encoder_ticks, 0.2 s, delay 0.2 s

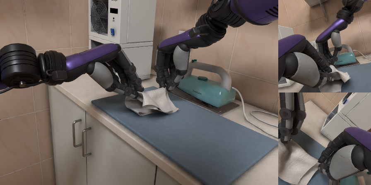R joints -53 146 40 78 -38 26 150, 980 -321 921, 11 3 -99, 74 66 10, 0, tips 27 78 215, 37 103 219, 8 91 217, -22 93 213, -49 98 191. L joints 67 18 -68 96 -162 32 -114, 864 -202 938, 30 -66 -69, -71 32 -62, 0, tips 25 -69 219, 36 -91 220, 7 -88 219, -22 -88 212, -48 -91 192. Torso joints 343. Camera 169 -255 1204, 93 5 -37, 8 -99 7
1440,3711,2507,2933,1615,2345,3753,0,27,78,215,37,103,219,8,91,217,-22,93,213,-49,98,191,2816,2251,1272,3140,205,2413,752,0,25,-69,219,36,-91,220,7,-88,219,-22,-88,212,-48,-91,192,343

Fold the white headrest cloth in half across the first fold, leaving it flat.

1424,3705,2527,2927,1602,2349,3752,0,29,92,209,36,90,215,8,88,216,-22,94,213,-48,98,191,2665,2198,1423,3143,171,2397,622,0,29,-98,208,35,-75,214,8,-81,215,-22,-88,212,-48,-91,192,343
